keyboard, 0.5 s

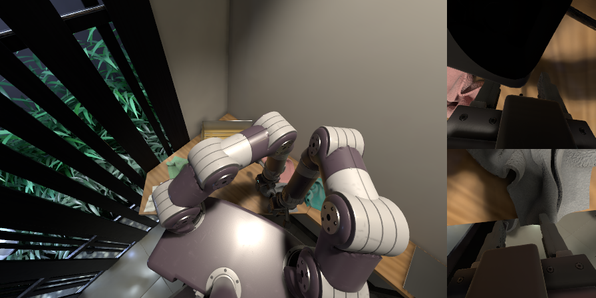R 249 814 187, 0 100 1, 100 0 7, 55. L 200 804 294, 0 100 0, -96 0 -29, 56. Base. Head 25 57. Camera 1667, 0 84 54, 100 0 0

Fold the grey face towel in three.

R> f6 s1 x3 L> f8 x3
